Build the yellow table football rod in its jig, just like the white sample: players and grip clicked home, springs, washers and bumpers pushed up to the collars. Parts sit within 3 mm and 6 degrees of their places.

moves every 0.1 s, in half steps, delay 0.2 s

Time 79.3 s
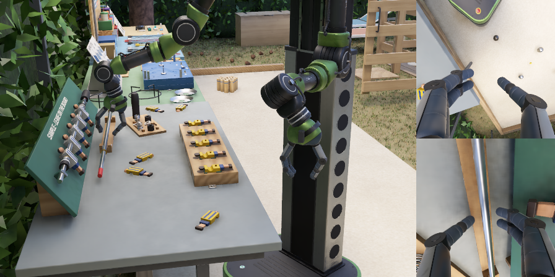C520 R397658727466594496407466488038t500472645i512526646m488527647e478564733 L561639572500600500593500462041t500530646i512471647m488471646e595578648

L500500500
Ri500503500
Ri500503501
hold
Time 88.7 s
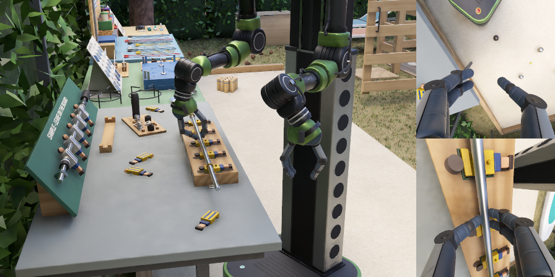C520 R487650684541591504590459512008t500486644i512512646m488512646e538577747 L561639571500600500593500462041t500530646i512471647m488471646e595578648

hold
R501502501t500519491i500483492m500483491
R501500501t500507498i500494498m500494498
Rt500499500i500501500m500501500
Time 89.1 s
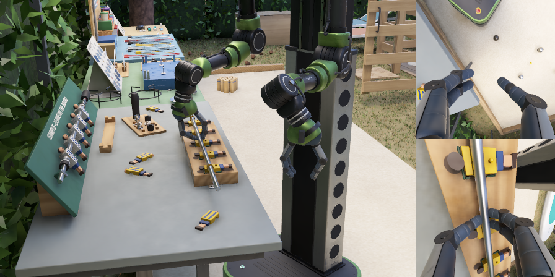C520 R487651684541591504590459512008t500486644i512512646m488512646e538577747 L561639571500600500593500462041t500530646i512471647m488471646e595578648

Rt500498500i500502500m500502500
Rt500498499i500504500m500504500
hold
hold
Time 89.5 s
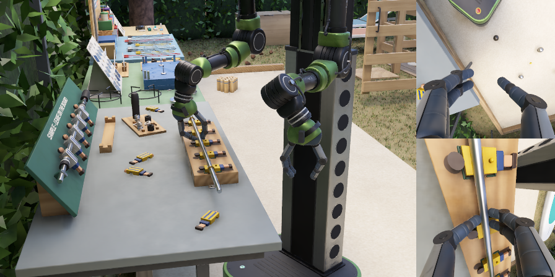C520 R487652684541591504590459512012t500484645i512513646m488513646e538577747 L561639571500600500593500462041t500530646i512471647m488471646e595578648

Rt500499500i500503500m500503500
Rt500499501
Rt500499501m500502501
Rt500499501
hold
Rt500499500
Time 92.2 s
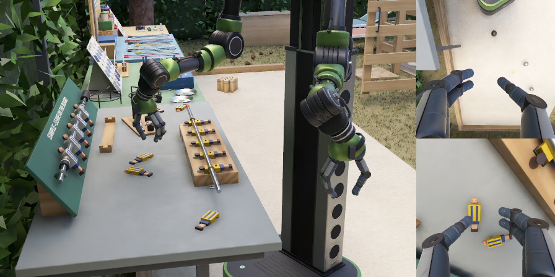C520 R443647671510600498582491443046t500468645i512531646m488531647e515577723 L583639542500600500600500509041t500530646i512471647m488471646e589575625

R484538499 L508498494500496500500
R496524501
hold
R501502501499500501500
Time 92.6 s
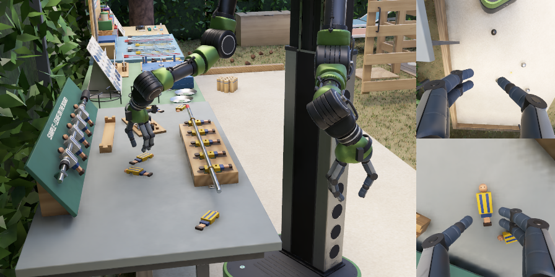C520 R436654669501600500574499433046t500468645i512531646m488531647e508574716 L585639539500600500599500513041t500530646i512471647m488471646e589574621

R501500501
hold
hold
hold
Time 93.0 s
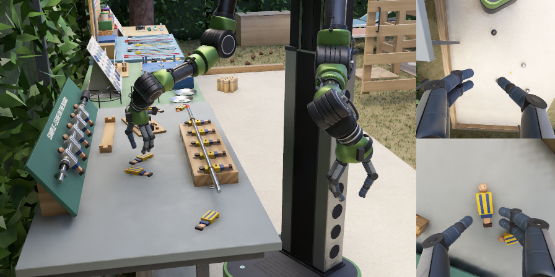C520 R436654669500600500574500433046t500468645i512531646m488531647e508574716 L585639539500600500599500514041t500530646i512471647m488471646e589574620

hold
L499496504
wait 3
R499512501500498500500
R499524501501496501500 L500498503
R499536501
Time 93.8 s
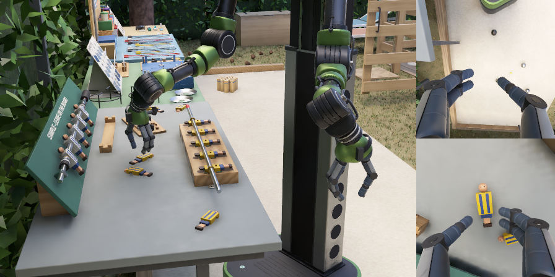C520 R436655669500600500574499433046t500468645i512531646m488531647e508574716 L585639539500600500599500514041t500530646i512471647m488471646e589574620

R500540500
R501536501
R501528501
hold
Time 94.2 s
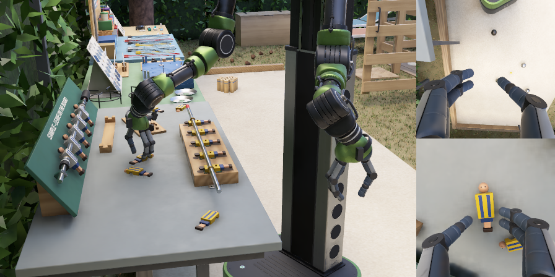C520 R436660669500600501576500434046t500468645i512531646m488531647e507573715 L585639539500600500599500513041t500530646i512471647m488471646e589574621

R500510503
hold
hold
hold
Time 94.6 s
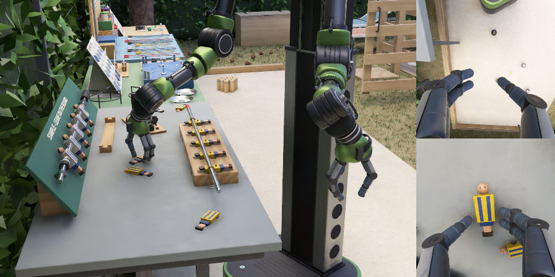C520 R436663669500600500576500435046t500468645i512531646m488531647e505573713 L585639539500600500599500513041t500530646i512471647m488471646e589574621

hold
Rt500508500i500492500m500491500
Rt500512500i500488500m500487500
Rt500511500i500489500
Rt500503499i500497499m500497499
Rt500505498i500496498m500498498
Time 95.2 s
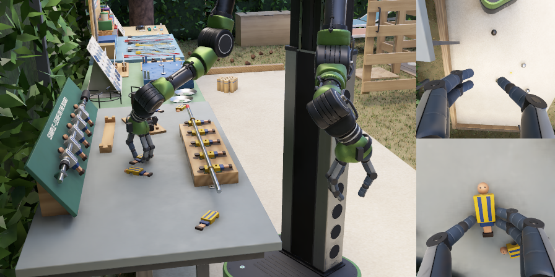C520 R436663669500600500576500434030t500476645i512523647m488523647e505573713 L585639539500600500599500514041t500530646i512471647m488471646e589574621

Rt500508497i500494498m500496498
R501488501t500507498
R501470501t500507498i500493498m500495499
R509450503494514500500
R517430505487540499500i500492498
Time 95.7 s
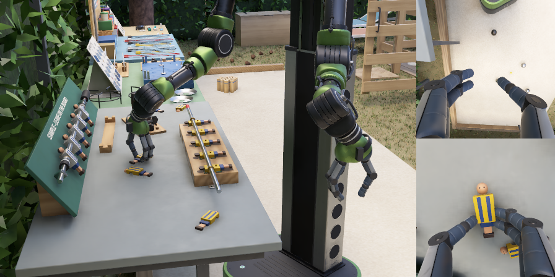C520 R436663669500600500576500434027t500478645i512523646m488521646e505573713 L585639539500600500599500513041t500530646i512471647m488471646e589574621

R528426508479570499500 L501498504
R540438511473592499500
R547456512467606499500
R551470514466612498500
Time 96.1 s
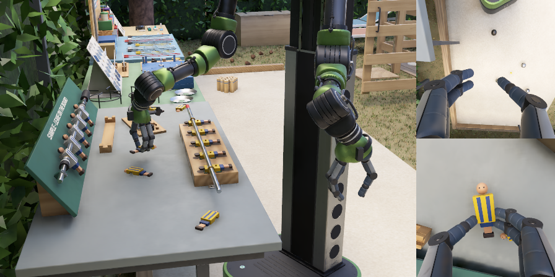C520 R438653669499600493559495419026t500478645i512522646m488521646e509574717 L585639540500600500599500514041t500530646i512471647m488471646e589574621

R554478514466614498500
R555482515467614499500
R558484515467614499500
R561486515469616498500
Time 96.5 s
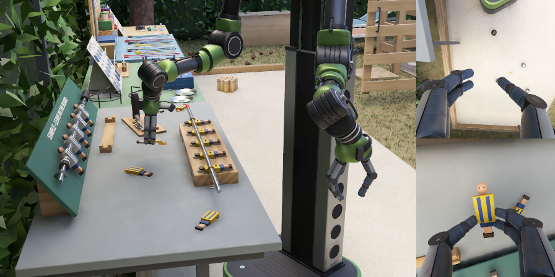C520 R446648670490597477503478403026t500478645i512522646m488521646e514576723 L585639540500600500599500514041t500530646i512471647m488471646e589574621

R561484515470616493500
R562482513473616490500
R562478513476616488500
R562474513481616485500
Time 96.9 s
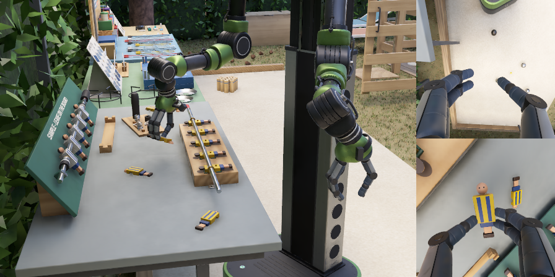C520 R455645672474593472446463424026t500478645i512522646m488521646e523578731 L585639540500600500599500514041t500530646i512471647m488471646e589574621

R564470515483616480500
R565470513486616478500
R567472515487616473500
R567474515488616472500
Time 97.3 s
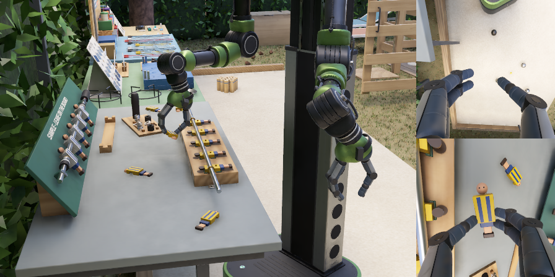C520 R464641674466592482410463476026t500478645i512522646m488521646e530578738 L585639540500600500599500513041t500530646i512471647m488471646e589574621

R568478516488616472500
R568480516488616472500
R569484515488616472500
R567488515487616470500
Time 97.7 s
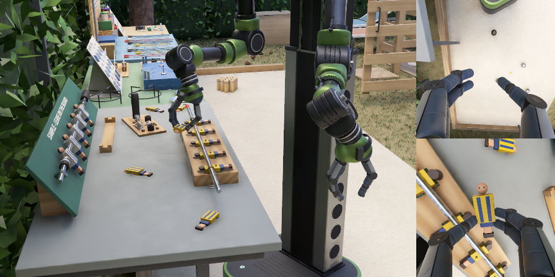C520 R475637676473596496410476537026t500478645i512522646m488521646e536578744 L585639540500600500599500513041t500530646i512471647m488471646e589574621

R567498515488616469500
R565508513487616468500
R560526511488600472500
R548542505491572480500
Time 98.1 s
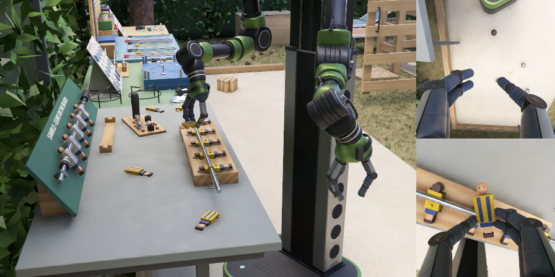C520 R486636678488599503448491585026t500478645i512522646m488521646e544576751 L585639540500600500599500513041t500530646i512471647m488471646e589574621

R534550502494542489500
R520544500
R511532500
hold
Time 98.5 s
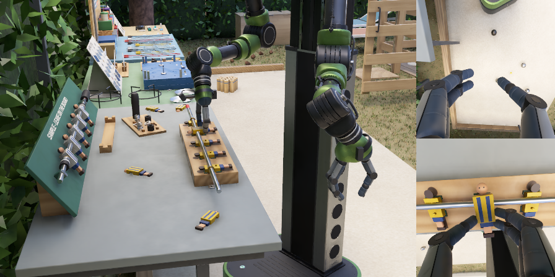C520 R493642679500600501484499599026t500478645i512522646m488521646e549574758 L585639540500600500599500514041t500530646i512471647m488471646e589574621

hold
hold
hold
hold
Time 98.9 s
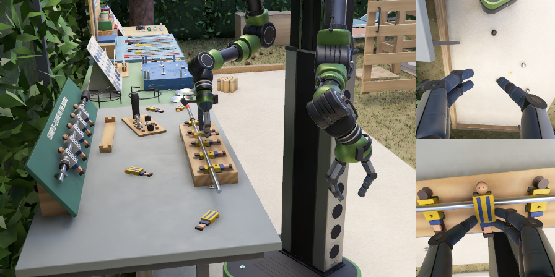C520 R494645678500600500486500599026t500478645i512522646m488521646e549574758 L585639540500600500599500513041t500530646i512471647m488471646e589574620

R504504499500504500500
R507510496499508501500
R507514496499508501500
R506516497
R503514500
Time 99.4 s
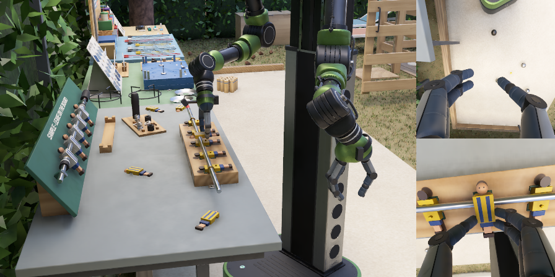C520 R495646678500600500488500599026t500478645i512522646m488521646e548573759 L585639540500600500599500514041t500530646i512471647m488471646e589574621

R503514500
R501510501
R501510501
hold
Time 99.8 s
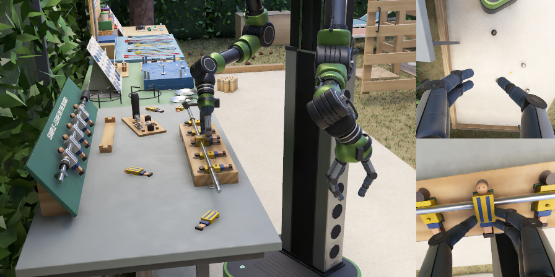C520 R495649677500600500489500599026t500478645i512522646m488521646e548573759 L585639540500600500599500513041t500530646i512471647m488471646e589574621

hold
hold
hold
hold
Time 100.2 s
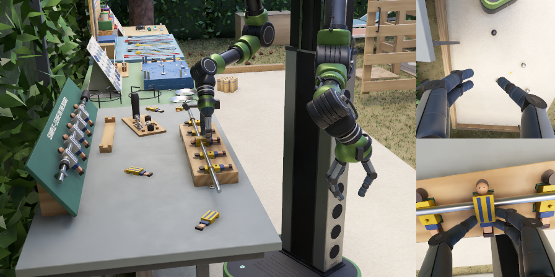C520 R495650677500600500489500599026t500478645i512523646m488521646e548574759 L585639540500600500599500513041t500530646i512471647m488471646e589574621

Rt500503499i500496499m500498500
Rt500501500i500499500m500499500
Rt500498500i500502500m500501500
Rt500497500i500503500m500503500
Rt500497500i500503500m500504500
Rm500503500
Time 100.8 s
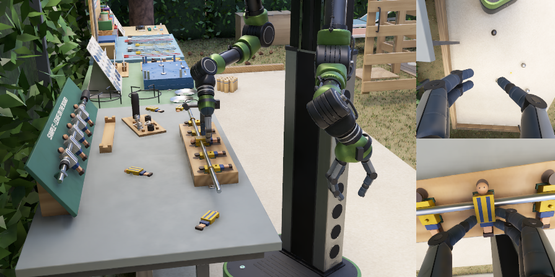C520 R495650677500600500489500599028t500477645i512523646m488521646e548574759 L585639540500600500599500513041t500530646i512471647m488471646e589574620

Rt500498500m500503500
Rt500498500
R500494503
R500484503m500501500
R496476496
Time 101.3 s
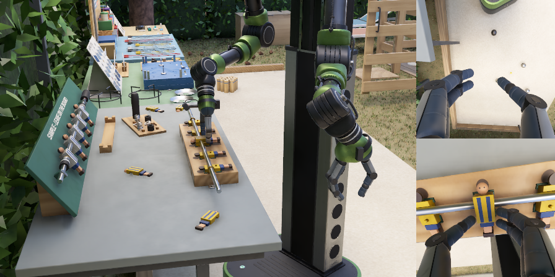C520 R495650677500600500489500599036t500473645i512526646m488526647e548574759 L585639540500600500599500514041t500530646i512471647m488471646e589574620

R491472483500498500500
R484476470500496500500t500499501
R478484459499494499500
R480494463
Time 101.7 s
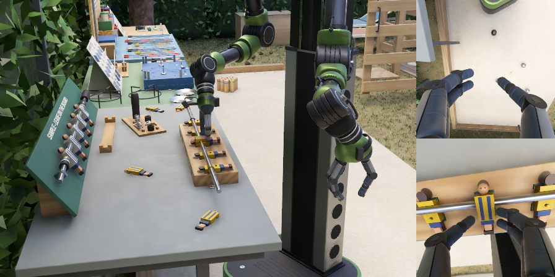C520 R495647677500600500489500599037t500473645i512526646m488527647e548574759 L585639540500600500599500514041t500530646i512471647m488471646e589574621

R486504475499496499500
R494512489500498500500
R499518496
R500518500
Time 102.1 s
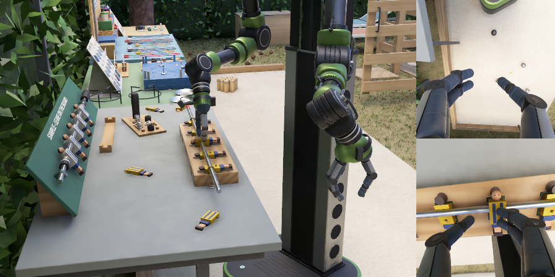C520 R492645671500600500487500599038t500472646i512526646m488527647e543575754 L585639540500600500599500513041t500530646i512471647m488471646e589574620

R500522503
R500522503
Ri500500501
Rm500500502
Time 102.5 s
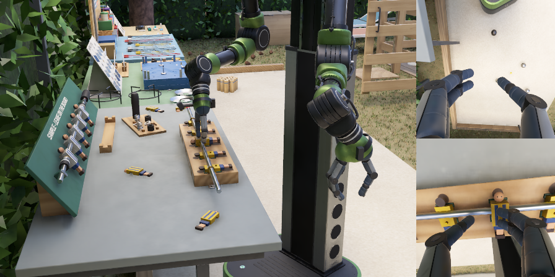C520 R491647670500600500486500599039t500472646i512527646m488527646e542576753 L585639540500600500599500514041t500530646i512471647m488471646e589574621

Ri500501502
hold
hold
R500500503
